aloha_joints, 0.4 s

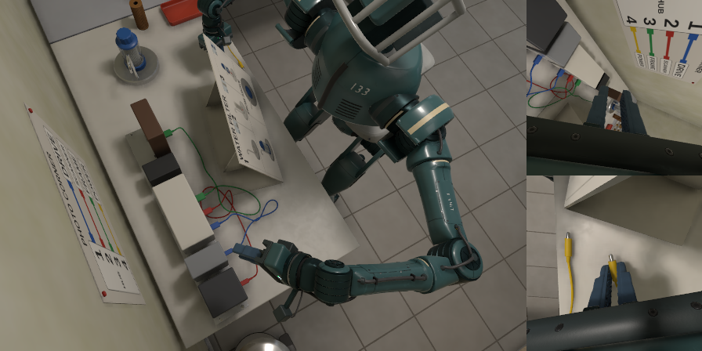R joints 110 123 -124 127 -96 80 87, 214 -423 47, 4 23 -97, 98 16 7, 10. L joints 98 59 -80 90 122 -57 -127, 567 206 351, 43 -72 -55, 21 -52 83, 19. Torso joints 347. Base. Camera 643 289 1134, -26 -23 -94, -80 59 7
[1.703, 1.038, -1.393, 1.566, 2.125, -0.994, -2.219, 0.17, 1.923, 2.142, -2.163, 2.223, -1.671, 1.391, 1.524, 0.09, 0.347, 0.000, 0.000, 0.000]

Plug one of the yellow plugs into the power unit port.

[1.702, 1.039, -1.394, 1.567, 2.125, -0.993, -2.219, 0.17, 1.988, 1.955, -2.137, 2.084, -1.594, 1.429, 0.980, 0.00, 0.348, 0.000, 0.000, 0.000]
